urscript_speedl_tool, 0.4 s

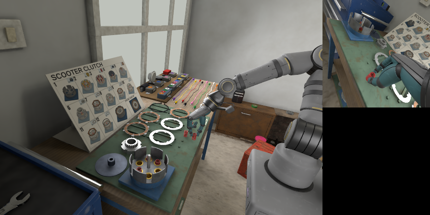R 162 402 586, 1 99 -17, -100 0 -7, 4, tips 13 27 105, 13 50 106, 6 36 57. Base. Camera 1279, 3 45 89, 100 -7 0

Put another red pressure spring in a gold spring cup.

speedl(in_tool([0.160, 0.143, -0.037, 0.00, 0.00, 0.00]), a=5)
rq_move(255)
set_thumb([0.000, 0.000, 0.000])
set_index([0.000, 0.000, 0.000])
set_middle([0.000, 0.000, -0.003])
set_base([0.000, 0.000, 0.000])
